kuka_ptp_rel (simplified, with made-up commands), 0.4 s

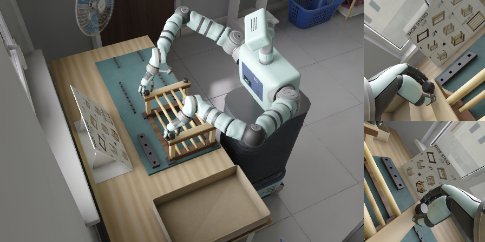R joints 113 73 -100 101 100 -54 54, 596 -214 203, -1 -1 -100, 95 31 -2, 32, tips 13 17 104, 18 62 106, 4 62 106. L joints 103 52 -77 98 91 -91 103, 597 94 204, 0 -1 -100, -100 -5 0, 34, tips 12 -17 104, 18 -63 106, 3 -63 105. Torso joints 188. Base. Camera 1006 1002 1489, -29 -58 -76, -90 43 1

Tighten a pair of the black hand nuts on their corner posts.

R: PTP_REL {A1 -15.40, A2 -4.94, A3 20.68, A4 -19.66, A5 41.36, A6 -18.63, A7 -70.10}
R: GRIP(32.5)
R: SET_middle({middle_x 0.0, middle_y 1.3, middle_z 0.0})
L: PTP_REL {A1 13.28, A2 -14.02, A3 -16.23, A4 -16.40, A5 26.98, A6 -23.87, A7 50.57}
L: SET_index({index_x 0.0, index_y 1.1, index_z -1.0})
SET_torso({t1 -1.2})
